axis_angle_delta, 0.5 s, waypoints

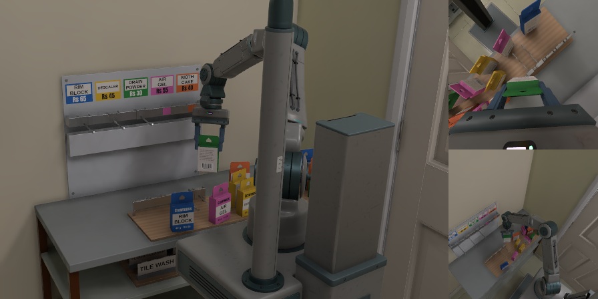R 551 -125 193, -18 17 -97, 69 73 0, 63. Base. Camera -882 835 818, 76 -54 -34, -57 -82 3

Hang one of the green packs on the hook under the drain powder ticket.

position: 2.9 6.2 2.2; rotation: 0.00 0.01 -1.00 55.5; gripper: 6.1
base: 0.0 0.0 0.0
